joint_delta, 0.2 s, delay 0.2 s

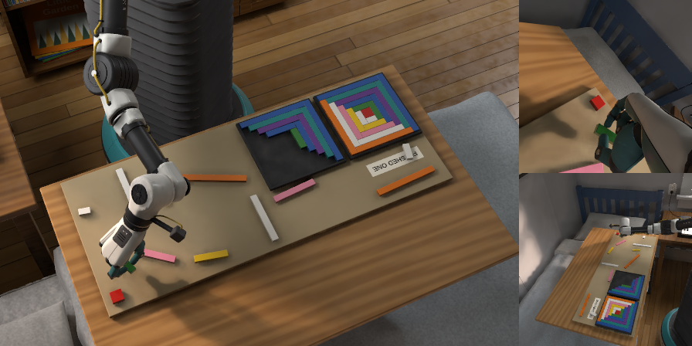R joints 23 50 51 8 -78 83, 342 -752 37, 0 0 -100, -28 -96 0, 4, tips 18 32 107, 18 59 108, 6 44 63, -10 42 56, -22 41 51. Torso joints 347. Base. Camera 843 -1227 1563, -20 47 -86, 89 46 4

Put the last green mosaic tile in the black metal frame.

R337531795574402547496t500505497i501494497m500500500r500500500l500500500 B500500500
